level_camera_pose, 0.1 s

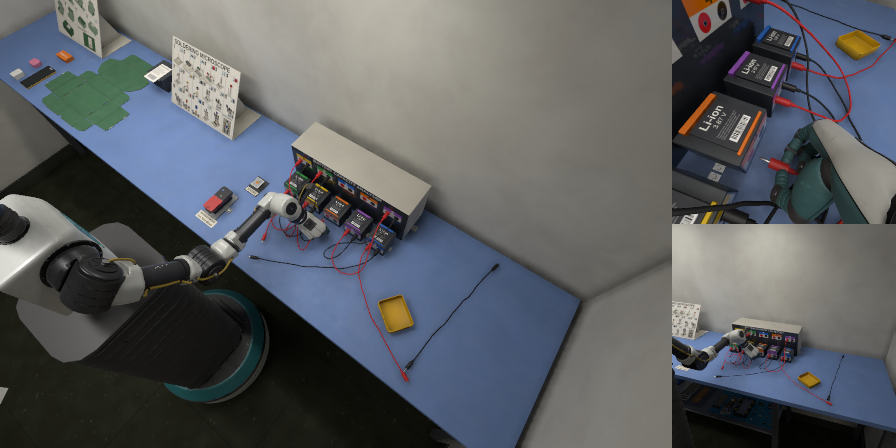R -93 1181 652, 6 89 45, 75 26 -61, 1, tips 19 35 106, 19 56 107, 7 45 63, -10 44 55, -22 42 51. Base. Camera 1207, -2 87 49, 100 3 0
R477795413506589545575526439001t500500500i500500500m500500500r500500500l500500500 B500500500

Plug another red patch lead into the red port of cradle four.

R477795413507589545575526438000t500508496i501491496m500500499
